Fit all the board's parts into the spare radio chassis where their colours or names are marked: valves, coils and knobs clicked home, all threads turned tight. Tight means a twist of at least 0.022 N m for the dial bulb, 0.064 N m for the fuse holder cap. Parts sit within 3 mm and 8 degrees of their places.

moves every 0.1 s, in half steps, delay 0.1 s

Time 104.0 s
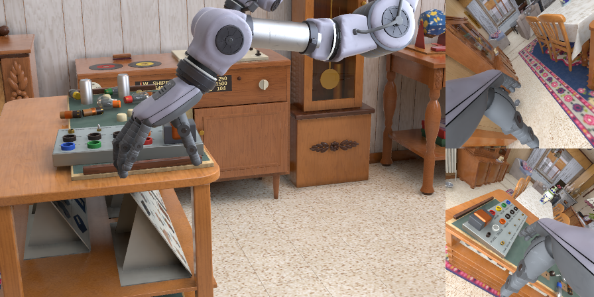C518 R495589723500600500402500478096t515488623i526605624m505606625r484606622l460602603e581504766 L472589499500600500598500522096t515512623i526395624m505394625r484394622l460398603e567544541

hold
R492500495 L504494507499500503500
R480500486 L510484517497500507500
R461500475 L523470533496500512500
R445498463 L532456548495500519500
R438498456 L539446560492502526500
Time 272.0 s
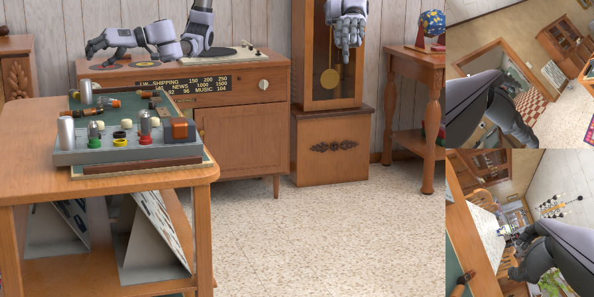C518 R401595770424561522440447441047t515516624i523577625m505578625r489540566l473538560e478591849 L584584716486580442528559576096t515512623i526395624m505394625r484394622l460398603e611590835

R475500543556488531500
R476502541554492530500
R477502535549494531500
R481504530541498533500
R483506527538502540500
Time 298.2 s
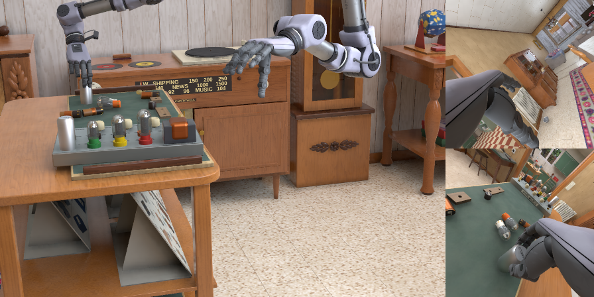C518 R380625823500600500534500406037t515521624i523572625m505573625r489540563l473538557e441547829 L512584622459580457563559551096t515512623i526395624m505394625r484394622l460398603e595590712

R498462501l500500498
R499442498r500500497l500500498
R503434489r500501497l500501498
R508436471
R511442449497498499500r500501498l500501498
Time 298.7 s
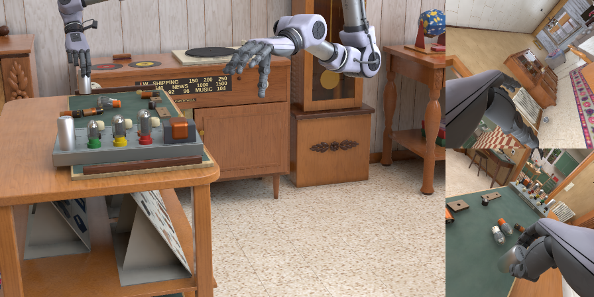C518 R380614822499600501534501406036t515521624i523572626m505573625r489540559l473538554e443538839 L512584622459580457563559551096t515512623i526395624m505394625r484394622l460398603e595590712

R518458419
R525474396497498499500t502514497r500501498l500501498
R529482382500496500500
R528484377
R527484378497498499500
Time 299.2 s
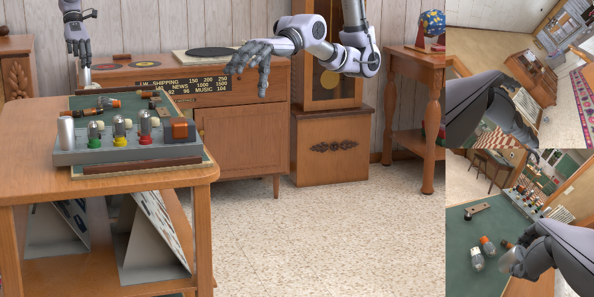C518 R385604799499600501537501407036t515521624i523572626m505572625r488542556l472540552e443525845 L512584622459580457563559551096t515512623i526395624m505394625r484394622l460398603e595590712

R527486383497498499500
R527486383498496501500
R526486381
R527486378498498501500
R527486383498498501500
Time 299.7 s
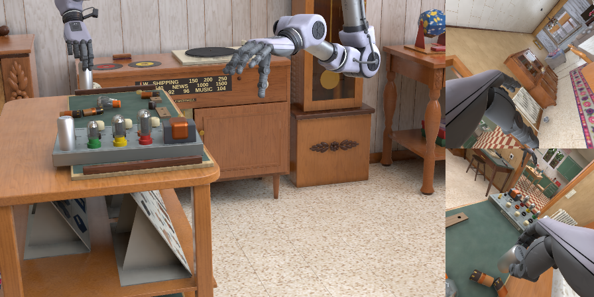C518 R392599766499600500539501408036t515521624i523572626m505572625r488542556l472540551e445546835 L512584622459580457563559551096t515512623i526395624m505394625r484394622l460398603e595591712

R528486380500496500500
R525486379
R525486379500498500500
R527486383499496503500
R527486383
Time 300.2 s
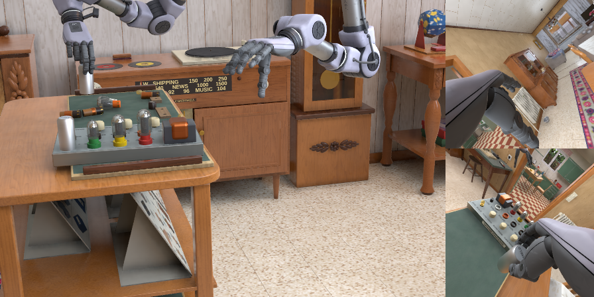C518 R399596737499600500541500409036t515521624i523572626m505572625r488542556l472540551e447570802 L512584622459580457563559551096t515512623i526395624m505394625r484394622l460398603e595591712

R528484380500498500500
R529484382500496500500
R527486383
R528486380
R527486383501498502500
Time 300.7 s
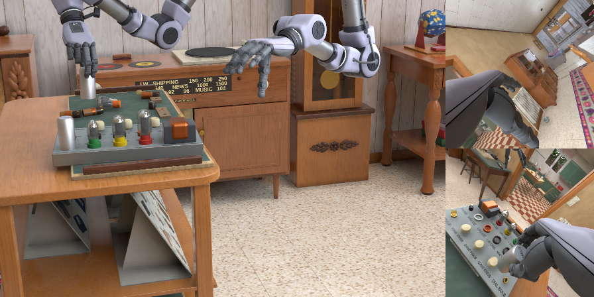C518 R407592701499600500544500410036t515521624i523572626m505572625r488542556l472540551e455574763 L512584622459580457563559551096t515512623i526395624m505394625r484394622l460398603e595591712

R527484383501496502500
R525486387498496501500
R519500409498498501500
R515516432
R509530464
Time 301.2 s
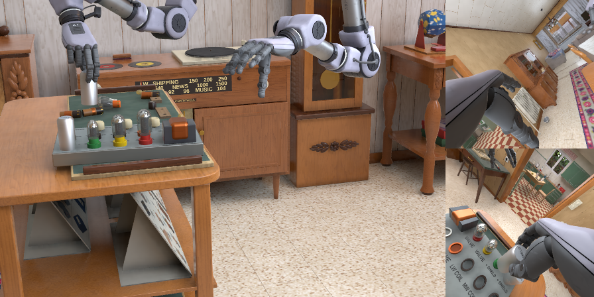C518 R413589671499600500546501411036t515521624i523572626m505572625r488542556l472540551e461563736 L512584622459580457563559551096t515512623i526395624m505394625r484394622l460398603e595590712

R503534486
R499524498
hold
hold
R500500500
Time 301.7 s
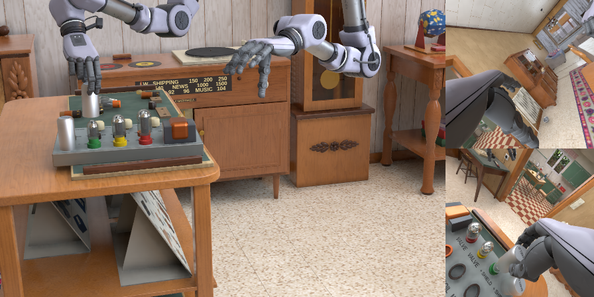C518 R414595666499600500546501411036t515521624i523572626m505572625r488542556l472540551e463563734 L512584622459580457563559551096t515512623i526395624m505394625r484394622l460398603e595590712

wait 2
R498502501500500496500
R497506502500500493500
R497514502
R498524501501500497500
R500534500
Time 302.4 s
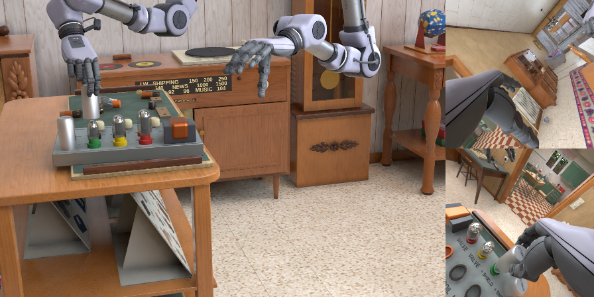C518 R414596666502600500546499411036t515521624i523572626m505572625r488542556l472540551e461562734 L512584622459580457563559551096t515512623i526395624m505394625r484394622l460398603e595590712

R499536498
R500534500
R500534500
R500536500
R500534500
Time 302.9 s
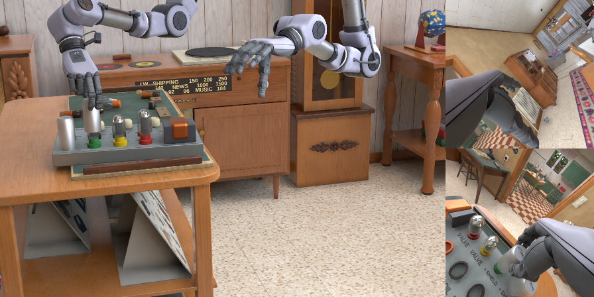C518 R414606666503600500546499411036t515521624i523572626m505572625r488542556l472540551e461563735 L512584622459580457563559551096t515512623i526395624m505394625r484394622l460398603e595590712

R500528500
R500522500
R500518500
R500516500
R500516500
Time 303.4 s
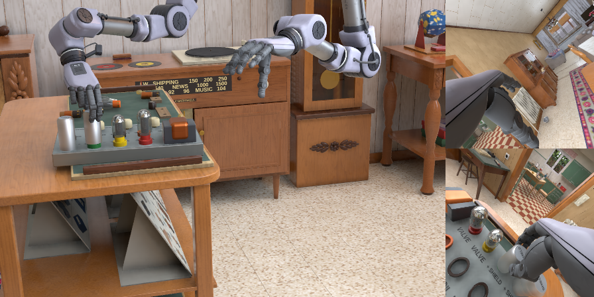C518 R414613666503600500546499411036t515521624i523572626m505572625r488542556l472540551e461563736 L512584622459580457563559551096t515512623i526395624m505394625r484394622l460398603e595590712

R500516500
hold
hold
hold
Rt501511498i500494498m500494498r500501500
